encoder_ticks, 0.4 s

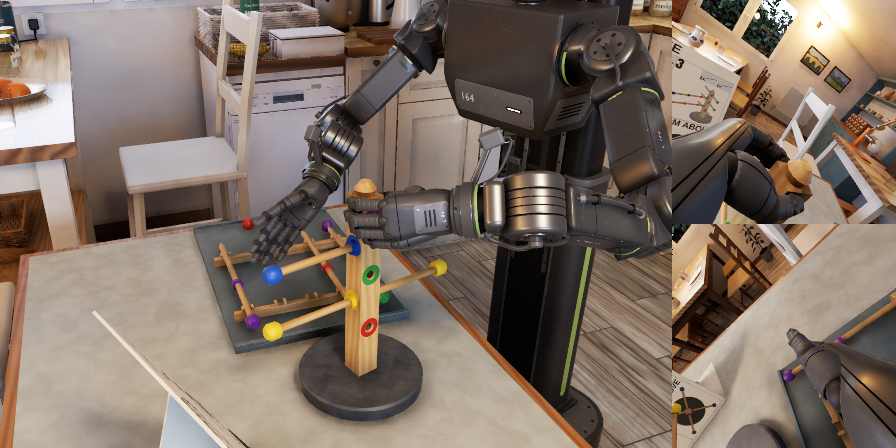R joints 44 18 -56 98 15 -61 147, 607 47 147, 46 84 -29, 64 -54 -54, 23, tips 46 87 62, 22 118 85, 4 129 85, -15 122 82, -34 103 71. L joints 41 42 -15 79 106 -58 29, 625 242 285, 1 -98 -21, -100 -1 3, 26, tips 9 -20 104, 16 -58 105, 2 -59 105, -11 -60 103, -24 -58 92. Torso joints 699. Base. Camera 1090 822 611, -53 -73 -44, -81 59 0
2552,2256,1411,3167,2214,1352,3719,23,46,87,62,22,118,85,4,129,85,-15,122,82,-34,103,71,2514,2529,1877,2949,3252,1393,2381,26,9,-20,104,16,-58,105,2,-59,105,-11,-60,103,-24,-58,92,699,0,0,2048

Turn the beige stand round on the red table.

2551,2256,1410,3167,2213,1351,3720,23,46,87,62,22,120,82,4,128,86,-15,122,82,-34,103,72,2512,2528,1878,2948,3253,1394,2379,13,10,-24,103,16,-56,105,2,-58,105,-11,-59,103,-24,-58,92,699,0,0,2048
